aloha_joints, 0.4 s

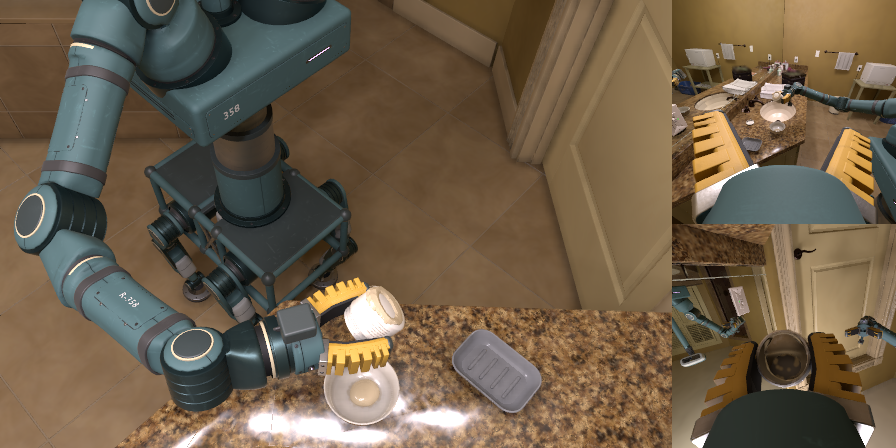R joints 67 99 106 79 134 -61 110, 657 -297 255, 46 88 -5, -89 46 0, 49. L joints 21 19 3 99 65 83 51, 541 195 470, 18 -98 -7, -98 -18 -11, 87. Torso joints 216. Camera 834 -550 890, -39 42 -82, 72 70 2
[0.360, 0.335, 0.052, 1.736, 1.142, 1.457, 0.897, 1.00, 1.163, 1.725, 1.850, 1.377, 2.345, -1.056, 1.927, 0.57, 0.216]

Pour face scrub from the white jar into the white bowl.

[0.358, 0.338, 0.053, 1.738, 1.142, 1.451, 0.895, 1.00, 1.160, 1.717, 1.859, 1.374, 2.343, -1.062, 1.939, 0.45, 0.217]
